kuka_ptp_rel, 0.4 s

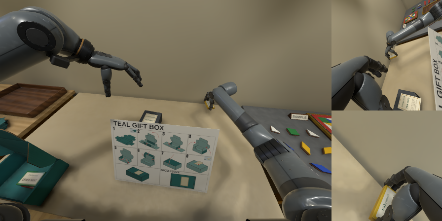R joints 41 38 -27 69 39 -60 17, 736 -313 843, 0 -1 -100, 100 7 0, 77, tips 17 0 124, 28 95 127, 6 92 125, -17 92 121. L joints 55 89 -24 128 114 -66 -2, 480 153 1150, 5 -7 -100, -50 86 -9, 96, tips 17 13 122, 29 -106 123, 6 -107 124, -18 -107 121. Torso joints 622. Base. Head 0 45. Camera 132 0 1380, 71 0 -71, 0 -100 0

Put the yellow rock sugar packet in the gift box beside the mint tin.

R: PTP_REL {A1 -10.10, A2 6.32, A3 4.95, A4 19.07, A5 -0.43, A6 -7.01, A7 4.60}
R: GRIP(62.3)
L: GRIP(95.9)
